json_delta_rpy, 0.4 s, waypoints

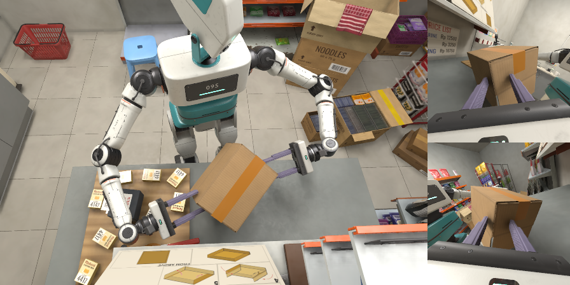R 497 -159 206, -20 97 -15, 84 9 -53, 61. L 457 137 210, 3 -99 -15, -84 -10 53, 61. Base. Camera 733 -180 1124, -44 14 -89, 29 96 1

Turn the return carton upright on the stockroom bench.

{"right": {"position": {"x": 1.2, "y": 4.0, "z": 3.3}, "rotation": {"roll": 0.1, "pitch": 28.5, "yaw": -2.1}}, "left": {"position": {"x": -1.5, "y": -6.1, "z": 2.2}, "rotation": {"roll": -7.0, "pitch": 27.4, "yaw": 4.2}}, "base": {"forward": -0.3, "left": -0.1, "turn_left": 0.0}}
